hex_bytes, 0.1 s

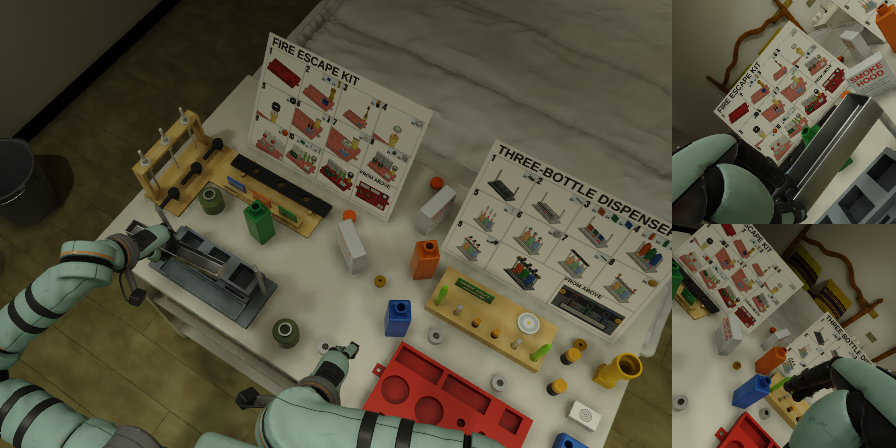R -10 856 172, 0 100 0, 52 0 85, 81, tips 13 -10 103, 18 89 104, 3 90 105. L -313 952 424, 4 99 11, -53 11 -84, 0, tips 13 -34 104, 17 -45 105, 4 -44 105. Base. Camera 1192, 0 89 45, 100 0 0

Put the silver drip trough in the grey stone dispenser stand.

8098028018008008000008008008008008008008008008008068188E4800800800FFF800800800800800800800800800800800800
